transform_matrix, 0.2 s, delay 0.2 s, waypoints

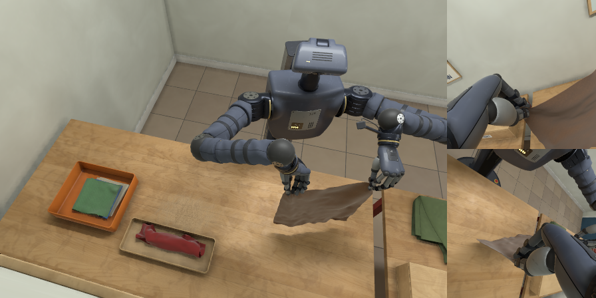R 479 -150 374, 47 0 -88, -66 66 -35, 0, tips 13 40 125, 21 49 125, 3 49 126, -13 47 121, -28 49 109. L 481 126 368, 37 -22 -90, -92 0 -38, 0, tips 14 -39 125, 22 -51 126, 4 -48 125, -13 -47 122, -27 -49 109. Base. Camera 842 -374 1219, -53 2 -85, 6 100 -1
right matrix: -0.579 -0.664 0.473 0.479 -0.753 0.659 0.003 -0.150 -0.313 -0.354 -0.881 0.374; gripper: 0.000; thumb: 0.013 0.040 0.125; index: 0.021 0.049 0.125; middle: 0.003 0.049 0.126; ring: -0.013 0.047 0.121; little: -0.028 0.049 0.109
left matrix: -0.090 -0.925 0.370 0.481 -0.974 0.005 -0.225 0.126 0.206 -0.381 -0.901 0.368; gripper: 0.000; thumb: 0.014 -0.039 0.125; index: 0.022 -0.051 0.126; middle: 0.004 -0.048 0.125; ring: -0.013 -0.047 0.122; little: -0.027 -0.049 0.109
base: 0.000 0.000 0.000

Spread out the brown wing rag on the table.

right matrix: -0.564 -0.675 0.476 0.477 -0.767 0.641 0.001 -0.151 -0.306 -0.365 -0.880 0.371; thumb: 0.017 0.058 0.118; index: 0.019 0.039 0.122; middle: 0.005 0.042 0.123; ring: -0.013 0.047 0.122
left matrix: -0.079 -0.920 0.383 0.478 -0.979 0.000 -0.203 0.125 0.187 -0.391 -0.901 0.370; thumb: 0.017 -0.060 0.118; index: 0.020 -0.039 0.121; middle: 0.005 -0.043 0.123; ring: -0.012 -0.047 0.122
base: 0.000 0.000 -0.001
